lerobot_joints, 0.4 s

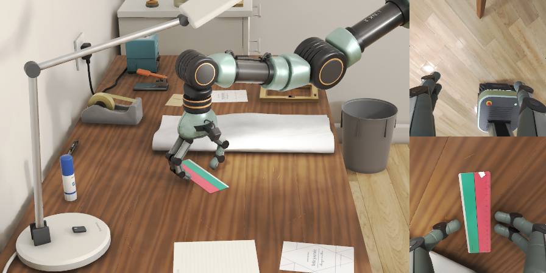R joints 57 16 46 9 -103 -3, 656 -393 732, 0 0 -100, 99 -14 0, 56, tips 0 -37 134, 12 36 136, -12 35 135. L joints 26 0 85 0 -111 90, 544 237 638, 0 0 -100, 0 -100 0, 126, tips 0 75 145, 12 -74 147, -12 -74 147. Torso joints 515. Camera 1500 615 1429, -59 -69 -42, -75 66 -2
{"right_j1.pos": 57.2, "right_j2.pos": 15.9, "right_j3.pos": 45.8, "right_j4.pos": 8.6, "right_j5.pos": -103.3, "right_j6.pos": -3.2, "right_grip.pos": 44, "right_thumb_x.pos": 0.0, "right_thumb_y.pos": -37.1, "right_thumb_z.pos": 134.4, "right_index_x.pos": 11.5, "right_index_y.pos": 35.9, "right_index_z.pos": 136.1, "right_middle_x.pos": -11.5, "right_middle_y.pos": 35.4, "right_middle_z.pos": 135.5, "left_j1.pos": 25.8, "left_j2.pos": 0.0, "left_j3.pos": 85.4, "left_j4.pos": -0.1, "left_j5.pos": -111.0, "left_j6.pos": 90.0, "left_grip.pos": 100, "left_thumb_x.pos": 0.0, "left_thumb_y.pos": 75.1, "left_thumb_z.pos": 145.4, "left_index_x.pos": 11.5, "left_index_y.pos": -74.1, "left_index_z.pos": 146.5, "left_middle_x.pos": -11.5, "left_middle_y.pos": -74.1, "left_middle_z.pos": 146.5, "t1.pos": 515.0}

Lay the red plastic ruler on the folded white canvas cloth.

{"right_j1.pos": 56.9, "right_j2.pos": 15.7, "right_j3.pos": 44.2, "right_j4.pos": 8.6, "right_j5.pos": -101.5, "right_j6.pos": -3.2, "right_grip.pos": 40, "right_thumb_x.pos": 0.0, "right_thumb_y.pos": -33.2, "right_thumb_z.pos": 133.8, "right_index_x.pos": 11.5, "right_index_y.pos": 33.9, "right_index_z.pos": 136.1, "right_middle_x.pos": -11.5, "right_middle_y.pos": 33.4, "right_middle_z.pos": 135.5, "left_j1.pos": 25.8, "left_j2.pos": -0.1, "left_j3.pos": 85.2, "left_j4.pos": -0.1, "left_j5.pos": -111.0, "left_j6.pos": 90.0, "left_grip.pos": 100, "left_thumb_x.pos": 0.0, "left_thumb_y.pos": 75.2, "left_thumb_z.pos": 145.4, "left_index_x.pos": 11.5, "left_index_y.pos": -74.1, "left_index_z.pos": 146.5, "left_middle_x.pos": -11.5, "left_middle_y.pos": -74.1, "left_middle_z.pos": 146.5, "t1.pos": 514.9}
